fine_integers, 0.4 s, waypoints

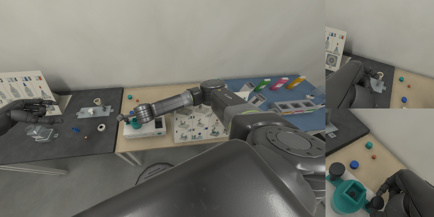R 412 -55 127, 0 0 -100, 98 -18 0, 16, tips 15 26 124, 16 68 126, 7 45 63, -10 43 56, -22 42 51. L 404 239 369, 18 -69 -70, -97 -25 0, 54, tips 16 0 125, 15 -93 126, 6 -44 74, -10 -40 66, -22 -39 59. Base. Head -23 54. Camera 60 -25 689, 53 -23 -81, -39 -92 0
41205,-5470,12748,24109,20098,-33,1553,1503,2576,12420,1647,6762,12610,656,4494,6288,-1011,4257,5601,-2203,4215,5101,40438,23903,36888,20019,-15455,8346,5382,1551,26,12464,1519,-9339,12557,622,-4373,7385,-1015,-4013,6604,-2178,-3934,5912,0,0,0,-4004,9480

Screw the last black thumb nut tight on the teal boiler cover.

41114,-5619,12692,13509,28404,-102,1803,1553,2451,12420,1676,6809,12612,656,4345,6898,-1010,4056,6061,-2153,4116,5502,40469,23799,36893,20029,-15497,8358,5423,1552,52,12460,1518,-9322,12559,623,-4374,7395,-1021,-4007,6550,-2157,-3935,5914,-15,8,0,-4004,9467
